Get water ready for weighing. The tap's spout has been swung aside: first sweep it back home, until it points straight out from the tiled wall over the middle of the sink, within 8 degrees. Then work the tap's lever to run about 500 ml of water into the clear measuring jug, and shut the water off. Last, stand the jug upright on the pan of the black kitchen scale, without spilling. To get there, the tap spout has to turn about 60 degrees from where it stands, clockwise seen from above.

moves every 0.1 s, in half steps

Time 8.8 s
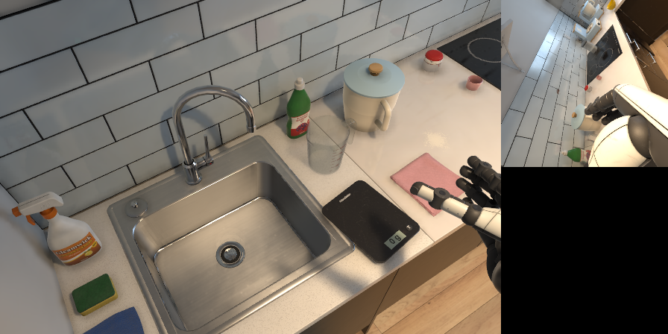C551 R577640353443504582578536552137t521485675i530648677m506649678r482650673l460647646e497651234

hold
R494500508499498498500
R487498519499496496500
R479498531499494493500
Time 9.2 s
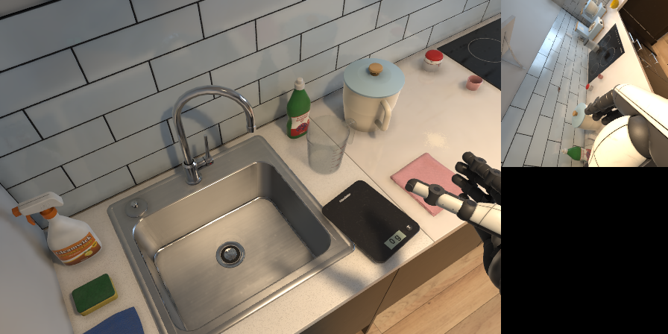C551 R575640356442506581577534553137t521484675i530648677m506649678r482650673l460647646e500650229

R470498542499490490500
R464498550497488487500
R460498558497488484500
R456496562497486484500
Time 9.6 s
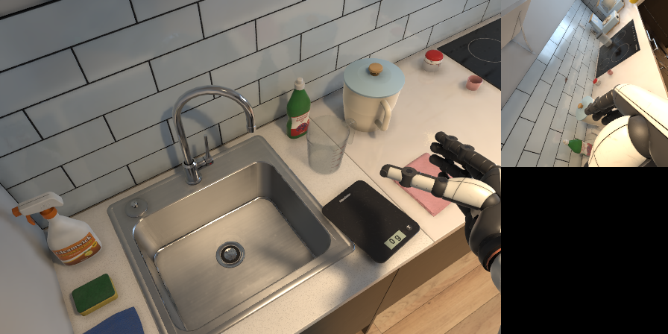C551 R566640367434514574575527561137t521484675i530649677m506649678r482650673l460647646e521643215

R451496569497484484500
R445496577497482481500
R442496582497482479500
R440496584497482479500
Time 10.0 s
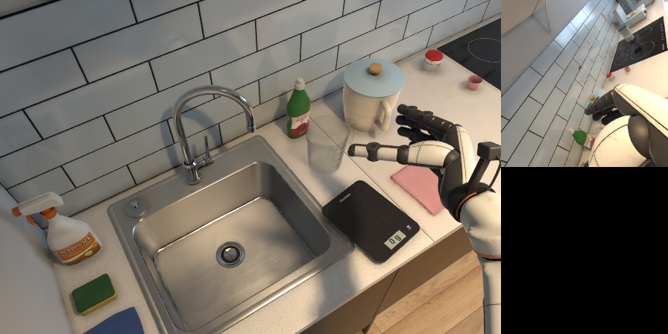C551 R553640383427527563568518571137t521484675i530649677m506649678r482650673l460647646e544630217

R440496584497480479500
R442496582496482480500
R440494581496482480500
R438494581497480479500
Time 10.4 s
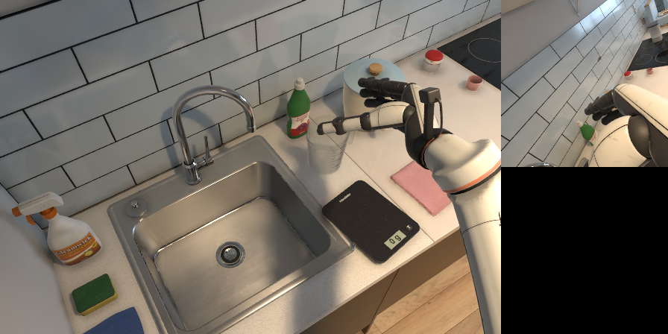C551 R540639400424542550559510580137t521484675i530649677m506649678r482650673l460647646e558618234

R437496584497480479500
R437496584499480480500
R439494582499480480500
R439494579499482480500
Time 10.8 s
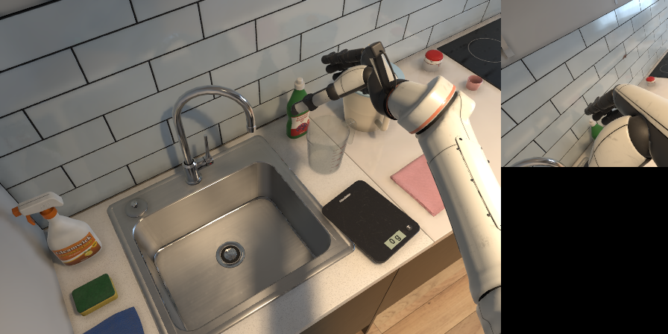C551 R526639418425556536546503589137t521484675i530649677m506649678r482650673l460647646e562612257

R445496571498484483500
R452496560498486486500
R464496547499490490500
R475496532500494494500
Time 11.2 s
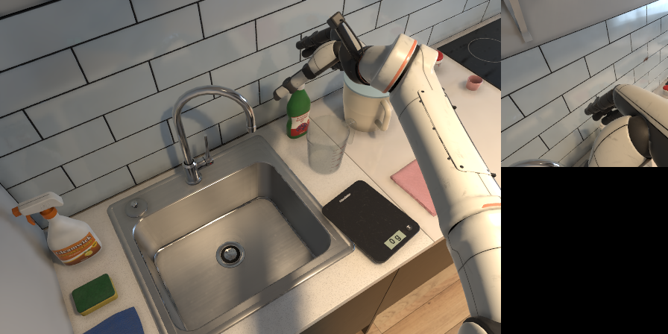C551 R517640430428564528537501593137t521484675i530649677m506649678r482650673l460647646e562611275

R488496516
R497496503503500500500
R500498497
hold
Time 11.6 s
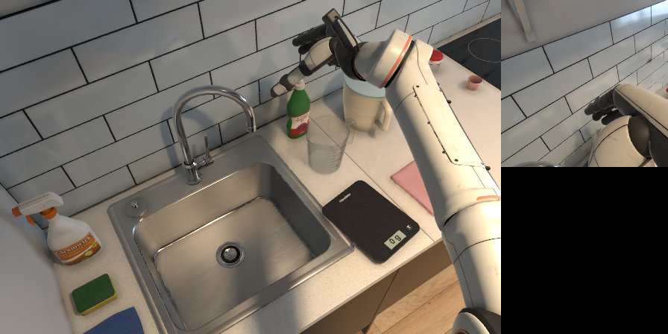C551 R516639431428564528536500593137t521484675i530649677m506649678r482650673l460647646e562611278

hold
hold
hold
R499498496
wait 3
R499500498
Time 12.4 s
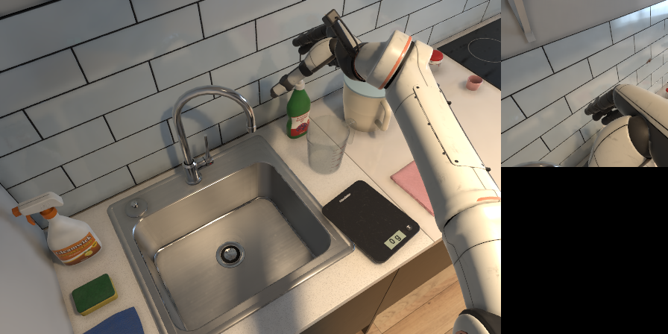C551 R516639431428564528536500593137t521484675i530649677m506649678r482650673l460647646e562611278

R499508498e500510503
R500520497e500522500
R500530497e500534500
R500540497e500540500
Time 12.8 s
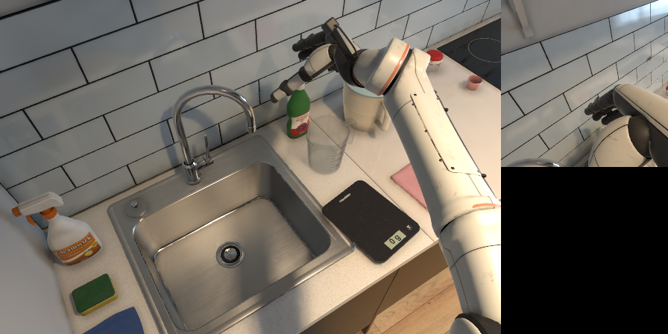C551 R516644431428564528536500593137t521484675i530649677m506649678r482650673l460647646e562616278

R499550498e500542500
R499548498e500542500
R499544498e500542500
R500542497e500542500
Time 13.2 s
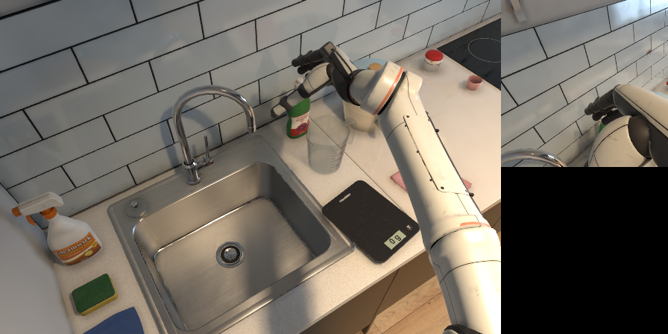C551 R516653431428564528536500593137t521484675i530649677m506649678r482650673l460647646e562625278

R500540497e500540500
R502540499e500540500
R500536500e500540503
R499536498e500540503
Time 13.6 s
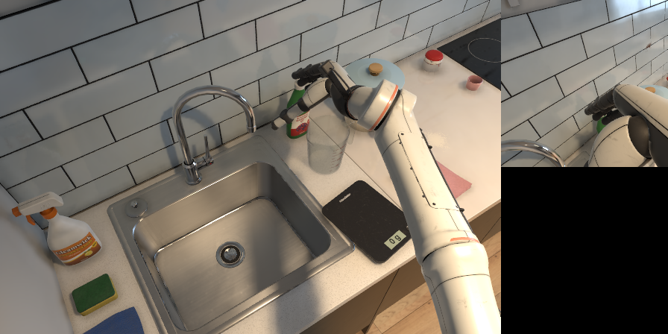C551 R516664431428564528536500593137t521484675i530649677m506649678r482650673l460647646e562634278

R500538497e500540500
R500538497e500540500
R499536498e500540500
R499538498e500540500
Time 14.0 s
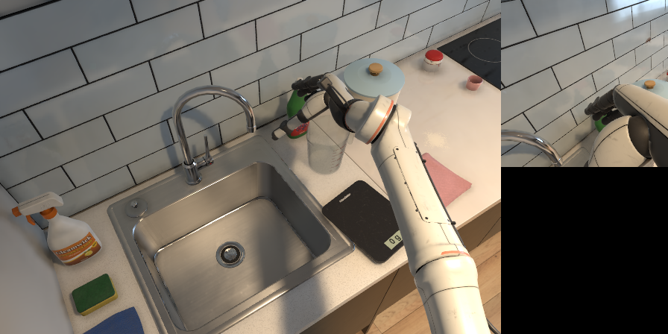C551 R516672431428564528536500593137t521484675i530649677m506649678r482650673l460647646e562643278

R499538498e500540500
R500536497e500540500
R500530497e500540500
R500520497e500532503
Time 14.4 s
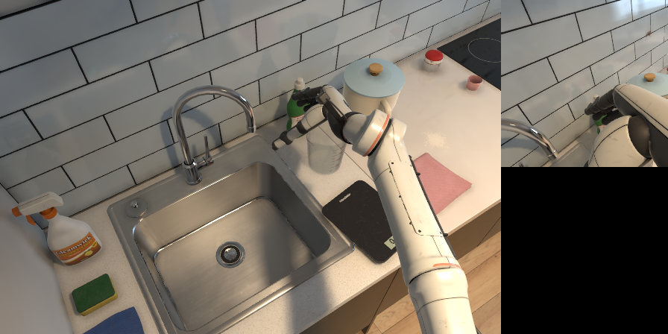C551 R516681431428564528536500593137t521484675i530649677m506649678r482650673l460647646e562652278

hold
hold
hold
hold
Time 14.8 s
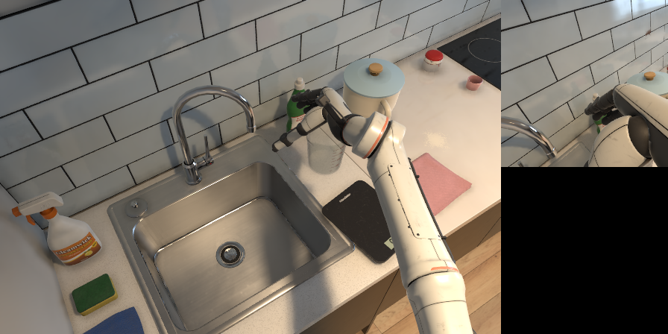C551 R516681431428564528536500593137t521484675i530649677m506649678r482650673l460647646e562653278

hold
R487504503
R471510506
R452518512
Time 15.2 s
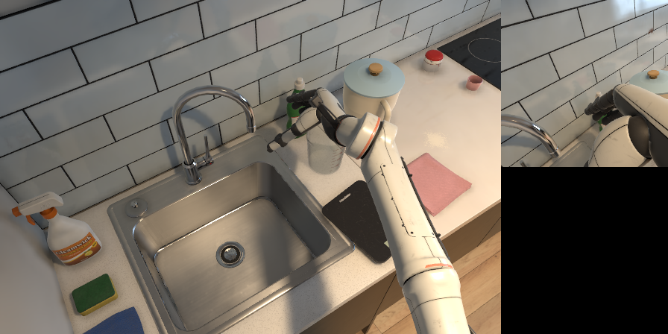C551 R512683432428564528536500593137t521484675i530649677m506649678r482650673l460647646e561654279

R438522517
R429526519
R425528520500500500500
R424528519
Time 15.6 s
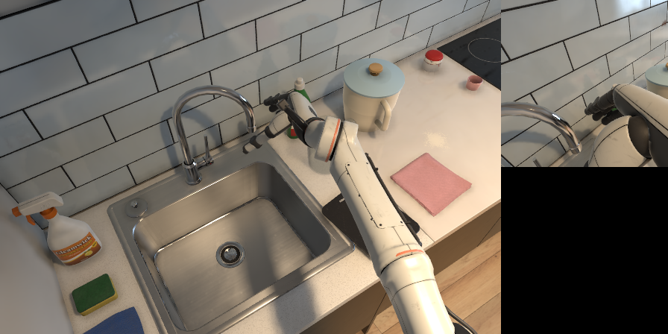C551 R496689437429565527536500593137t521484675i530649677m506649678r482650673l460647646e559655285

R428526515
R445516495500502500500
R466506474
R480498456501502502500
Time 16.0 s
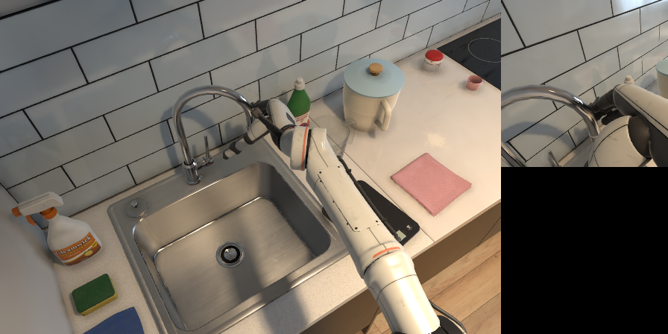C551 R485692434429565528537500593137t521484675i530649677m506649678r482650673l460647646e556655287

R488500450500504500500
R488498444500508500500
R487498442500508500500
R484500442499508498500
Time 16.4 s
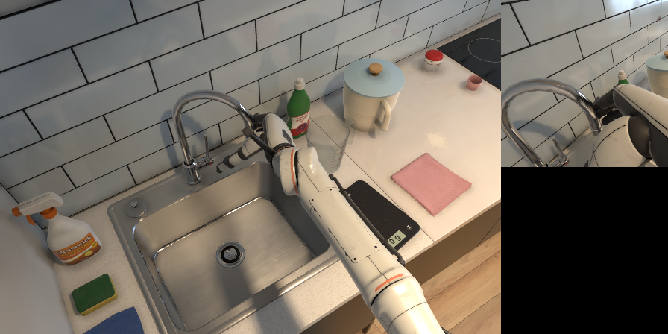C551 R483692423430564533542500591137t521484675i530649677m506649678r482650673l460647646e559653277

R480500443499508498500
R476500444499508498500
R471502446499508498500i500499501
R468502448499508498500
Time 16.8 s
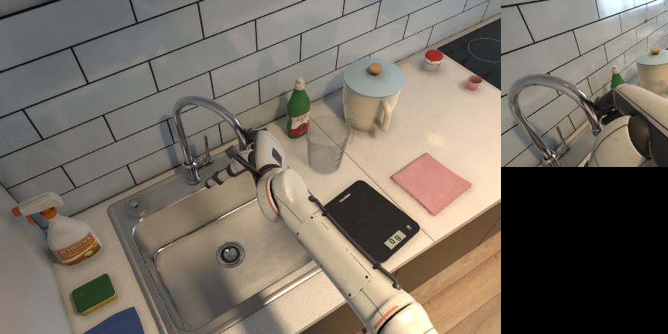C551 R478692411433564538549499587137t521485675i530649677m506649678r482650673l460647646e562653270

R466500452497508500500i500498501
R463502455497508500500
R460500458500508500500
R460500460500508500500i501500500
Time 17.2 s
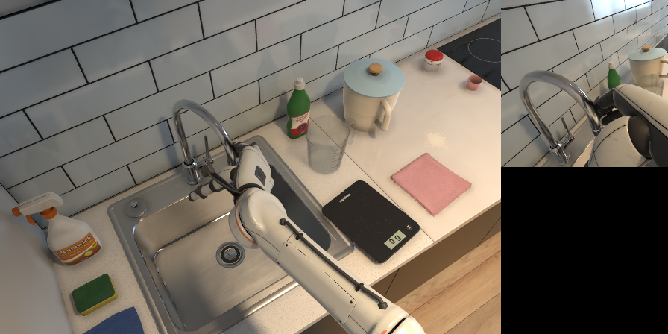C551 R470692402436564543555499583137t521484675i530648677m506649678r482650673l460647646e564653268

R463500466499506498500
R462500472499506498500
R466500476498506501500
R469502479498504501500
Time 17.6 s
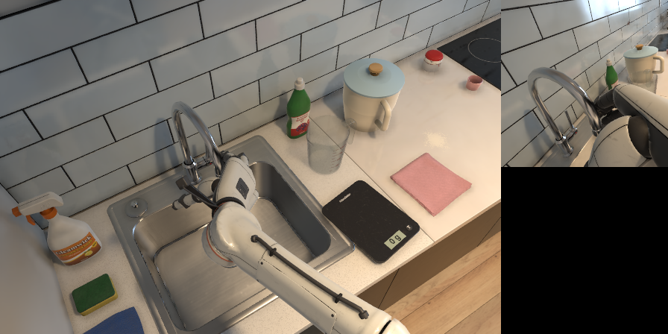C551 R462692396439564546560500580137t521484675i530648677m506649678r482650673l460647646e562653269

R474502483500502500500i500501500
R484500490
Ri499500500
hold
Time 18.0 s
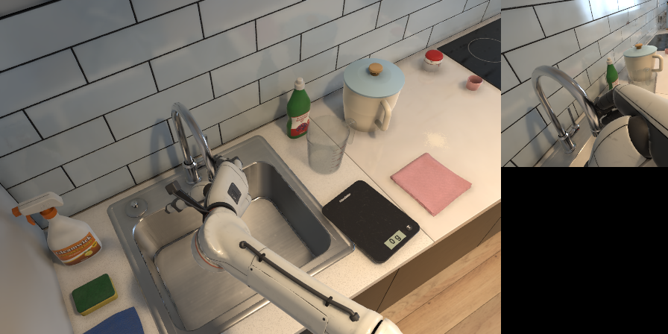C551 R459692394439564547560500580137t521484675i530648677m506649678r482650673l460647646e561653270

hold
hold
hold
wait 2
R515496493
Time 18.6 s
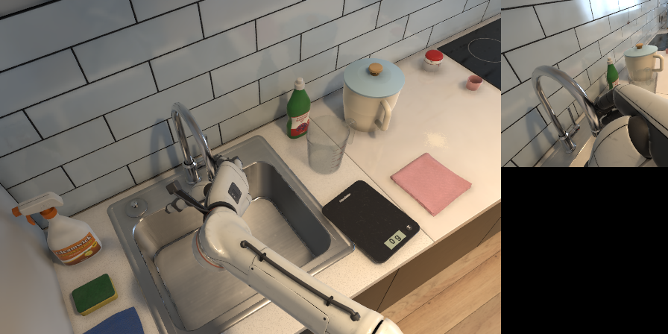C551 R460692394439564546560500580137t521484675i530649677m506649678r482650673l460647646e561653270

R531492484
R550484475
R566482469499502498500
R582482476499510498500
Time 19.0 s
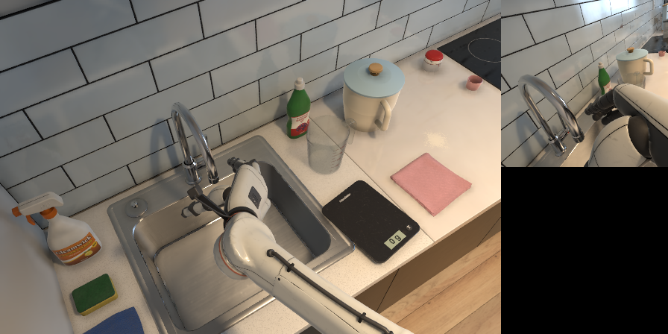C551 R472689389440564547561500579137t521484675i530649677m506649678r482650673l460647646e569654263

R593488491497518500500
R587496515496526498500
R574502534497532497500
R566508543497536497500
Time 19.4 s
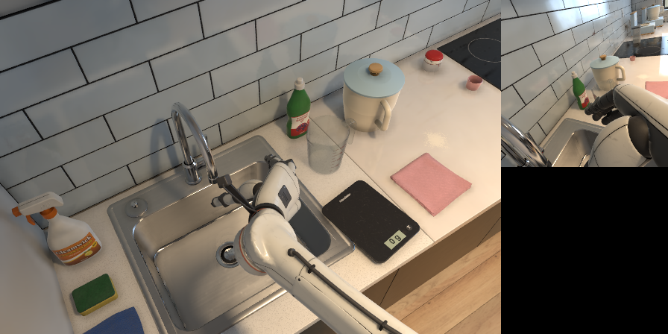C551 R491689393451565557576501565137t521484675i530649677m506649678r482650673l460647646e573654259

R566508546496538498500
R566508546496538498500
R566506546497538497500
R565506544497538497500
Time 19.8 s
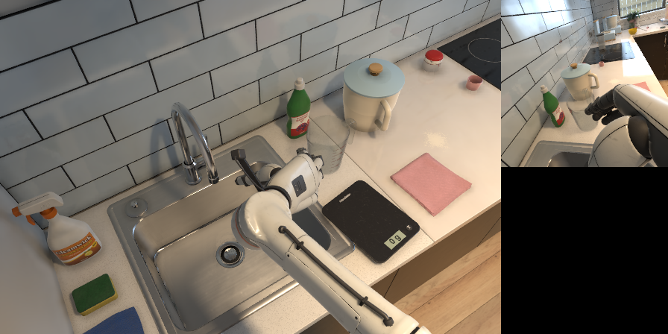C551 R507690404468568567591502541137t521484675i530649677m506649678r482650673l460647646e566653265

R563508546497536497500
R565508547497536497500
R565506547497538497500
R565506547497538497500
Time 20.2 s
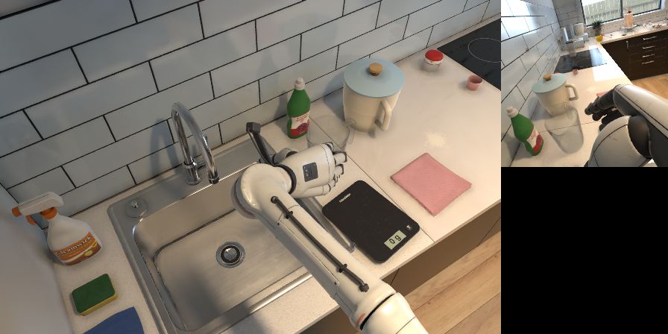C551 R522692414488570571599501515137t521484675i530649677m506649678r482650673l460647646e559653274

R566510549497536497500
R568522554499532498500
R568534557499528498500
R559544552500518497500
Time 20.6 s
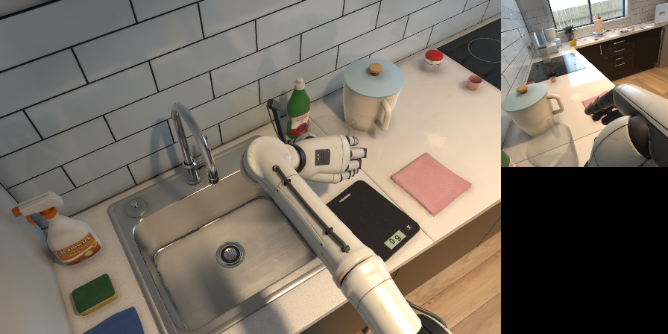C551 R538698426504571570600500493137t521484675i530649677m506649678r482650673l460647646e552656288

R545546543
R531540529
R519526518
R508512509
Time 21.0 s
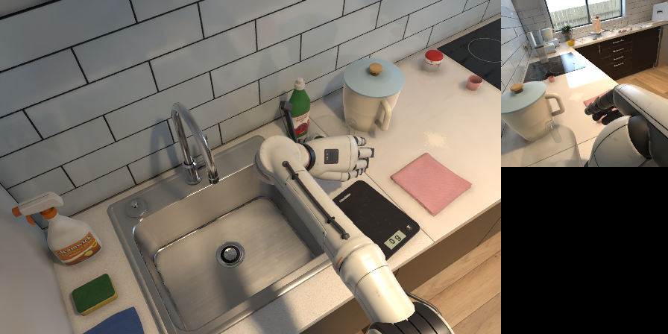C551 R544705432506571570600500492137t521484675i530649677m506649678r482650673l460647646e551657293

hold
R500498497
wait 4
R497498497
hold
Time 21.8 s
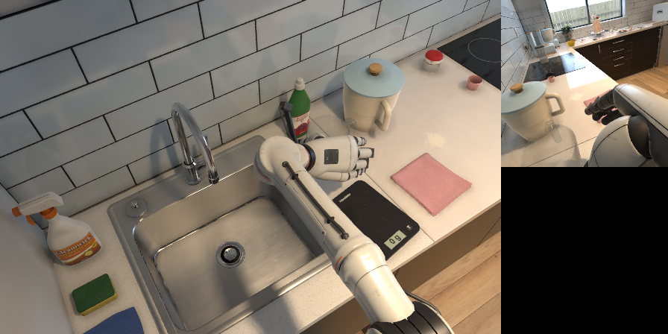C551 R544705432506571570600500492137t521484675i530649677m506649678r482650673l460647646e551657293

hold
hold
R498502504500506500500
R494504511500512500500
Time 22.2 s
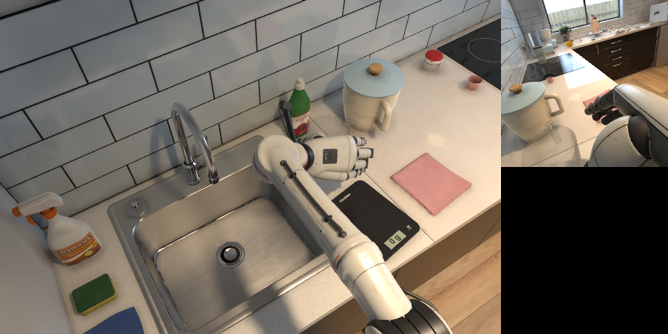C551 R543706433508571570599500489137t521484675i530649677m506649678r482650673l460647646e550657294

R487510519500518500500
R484512522500524500500
R482516529500526500500
R484520533500528500500
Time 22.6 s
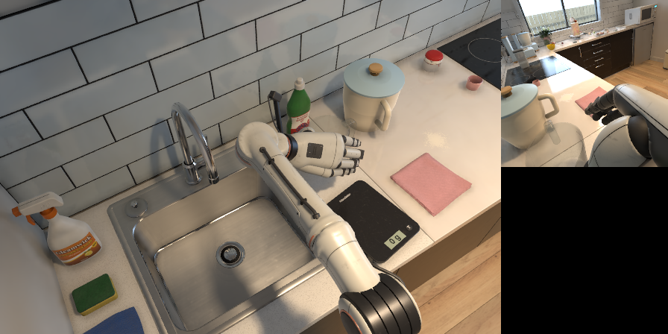C551 R541709438521571567596500471137t521484675i530649677m506649678r482650673l460647646e543664307

R494532539500520500500
R506540543503510500500
R514538538
R515534532
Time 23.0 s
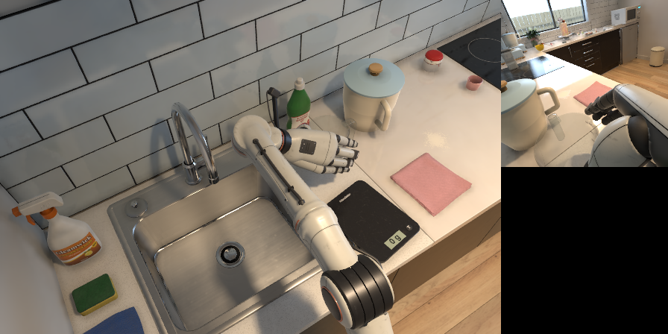C551 R542717447526571566593500463137t521484675i530649677m506649678r482650673l460647646e538673320

R513524524
R509518516
R504508507
hold
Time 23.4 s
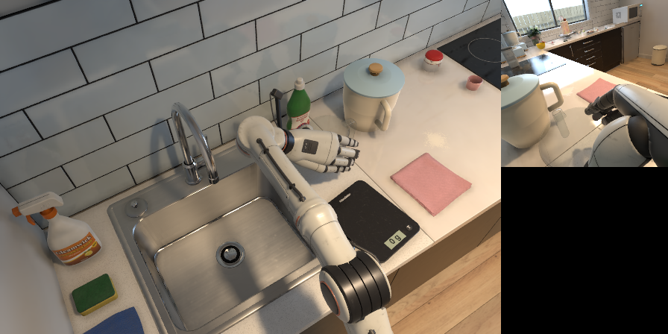C551 R543721451526571566593500464137t521484675i530649677m506649678r482650673l460647646e538675323

hold
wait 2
R503502503t500502501i500497501m500497500r500497500l500498501
R504506507t500504501i500495501m500495500r500495500l500497502
R504508507t500505501i501500500m500495500r500495500
